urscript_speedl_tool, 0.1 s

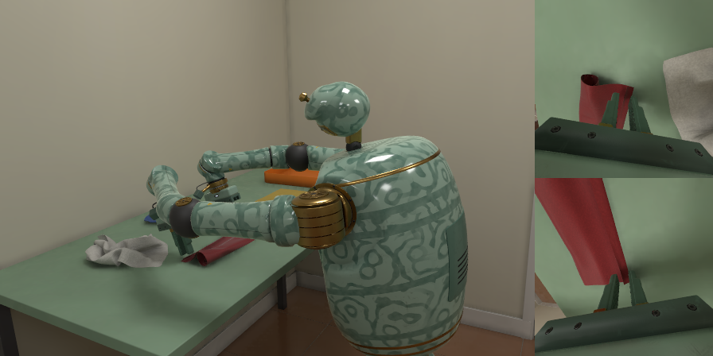R -143 522 1483, 27 95 -15, -81 31 50, 18. L -258 519 1273, 27 95 -16, -81 31 50, 18. Base. Camera 548, -1 24 97, 100 5 0

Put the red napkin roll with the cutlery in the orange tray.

speedl(in_tool([-0.002, -0.001, -0.023, -0.05, -0.01, 0.00]), a=5) # right
rq_move(206) # right
speedl(in_tool([-0.003, 0.001, -0.017, -0.05, -0.01, 0.00]), a=5) # left
rq_move(206) # left
set_base([0.000, 0.000, 0.00])
